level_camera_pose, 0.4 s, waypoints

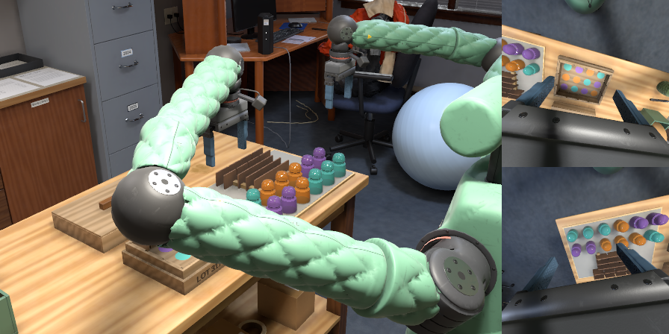R 259 584 1682, 0 100 -1, -58 -1 -81, 110. L -65 557 1238, 0 100 -1, -58 -1 -81, 110. Base. Camera 883, -1 43 90, 100 2 0
R565646671500600499442499419110 L484639559500600499442499419110 B500500500

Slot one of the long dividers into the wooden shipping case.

R564646670500600500442500419110 L483640558500600500442500419110 B520573500
